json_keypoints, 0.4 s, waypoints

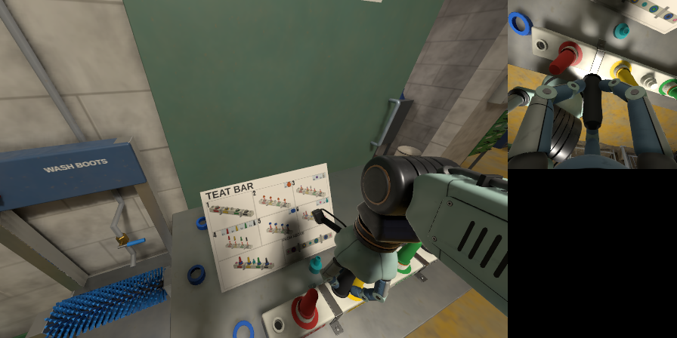R 152 -51 190, -1 0 -100, -20 -98 0, 25, tips 0 -21 146, 17 10 147, -18 10 147. Base. Camera 71 180 574, 77 -29 -56, -36 -93 0
{"arm": {"points": [153.0, -51.3, 309.9, 156.6, -29.3, 189.8, 147.7, -73.3, 189.9], "thumb": [0.0, -20.6, 146.4], "index": [17.2, 10.2, 146.8], "middle": [-18.0, 10.4, 146.8]}, "base": [0.0, 0.0, 0.000]}

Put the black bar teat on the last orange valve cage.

{"arm": {"points": [263.5, -147.7, 290.2, 266.5, -133.2, 170.1, 260.2, -162.7, 170.2], "thumb": [0.0, -18.7, 145.7], "index": [14.0, 8.5, 145.0], "middle": [-14.4, 8.7, 145.6]}}
